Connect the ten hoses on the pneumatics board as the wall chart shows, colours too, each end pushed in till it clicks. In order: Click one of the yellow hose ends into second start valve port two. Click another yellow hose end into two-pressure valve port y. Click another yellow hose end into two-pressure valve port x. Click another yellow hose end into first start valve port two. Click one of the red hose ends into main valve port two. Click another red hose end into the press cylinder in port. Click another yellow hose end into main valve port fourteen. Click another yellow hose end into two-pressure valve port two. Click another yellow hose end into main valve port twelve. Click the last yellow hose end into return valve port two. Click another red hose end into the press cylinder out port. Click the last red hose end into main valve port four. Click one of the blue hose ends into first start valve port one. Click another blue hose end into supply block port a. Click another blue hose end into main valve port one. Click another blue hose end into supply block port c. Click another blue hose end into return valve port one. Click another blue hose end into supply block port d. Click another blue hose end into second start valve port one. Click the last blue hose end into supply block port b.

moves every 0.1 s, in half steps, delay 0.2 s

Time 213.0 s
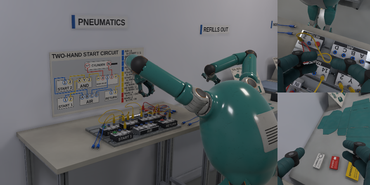C514 R636607780528545585582535454070t500455644i512543645m488543645e689560749 L520611678549585478445510417021t500520630i512482630m488482631e504559616

L458480466530550515500
L456482465525550516500
L456482465524552518500
L456482465521552518500
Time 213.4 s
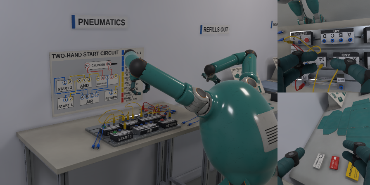C514 R636607780528545585582535454070t500455644i512543645m488543645e689560749 L509607670531594486415520451021t500520630i512482630m488482631e503560605

L459484465518550518500
L460486466516548519500
L462488470513544519500
L467488474510536516500
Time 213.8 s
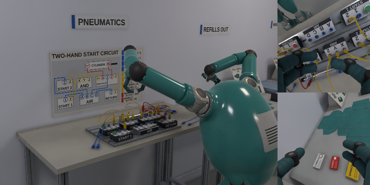C514 R636607780528545585582535454070t500455644i512543645m488543645e689560749 L499603663514599494401513489021t500520630i512482630m488482631e503563594

L470490477507526511500
L473490479502516507500
L482496487
hold
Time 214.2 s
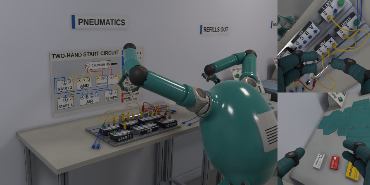C514 R636607780528545585582535454070t500455644i512543645m488543645e689560749 L491600657501600500401501517021t500520630i512482630m488482631e503567587

L500500500500500500500
hold
hold
B501503500
B503508500
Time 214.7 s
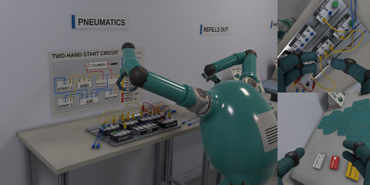C514 R636607780528545585582535454070t500455644i512543645m488543645e689560749 L489600655500600500402500520021t500520630i512482630m488482631e503567586

B506513500
B508518500
B509522500
B511526500
